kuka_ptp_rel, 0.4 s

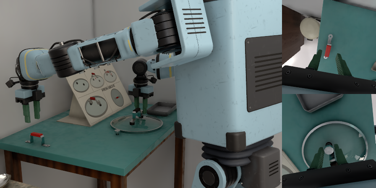R joints 65 7 -67 56 54 -87 -65, 532 -76 55, 0 -1 -100, -95 -31 0, 31. L joints 77 34 -72 38 75 -81 28, 586 425 108, 1 -1 -100, 42 -91 1, 41. Torso joints 520. Base. Camera -700 906 528, 76 -60 -24, -62 -78 0

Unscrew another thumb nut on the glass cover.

R: PTP_REL {A1 -1.73, A2 -0.58, A3 3.69, A4 0.38, A5 -3.47, A6 -1.42, A7 23.48}
